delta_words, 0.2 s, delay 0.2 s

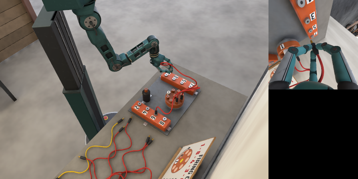R 165 994 978, 71 69 -16, 70 -71 8, 12, tips 0 -13 153, 15 9 151, -11 6 149. Base. Camera 1180, -6 77 64, 100 8 0

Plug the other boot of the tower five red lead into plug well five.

R right 55 down 31 near 6 tipnear 2 cw 19 tipleft 7 close 12t500509496i480489487m518490489 B500500500
